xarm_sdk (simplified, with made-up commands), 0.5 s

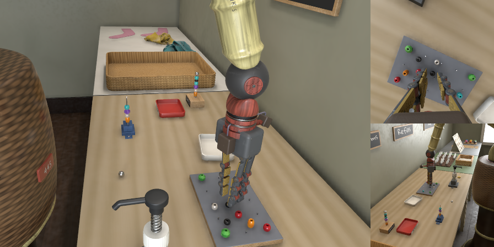R 579 94 60, 0 0 -100, -67 75 0, 25. Camera 471 -476 531, -1 88 -47, 100 4 5
arm.set_servo_cartesian([578.6, 93.7, 59.8, -179.8, 0.2, -138.2])
arm.set_gripper_position(164)

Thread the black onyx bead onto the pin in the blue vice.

arm.set_servo_cartesian([578.3, 94.6, 36.0, -179.8, 0.1, -138.1])
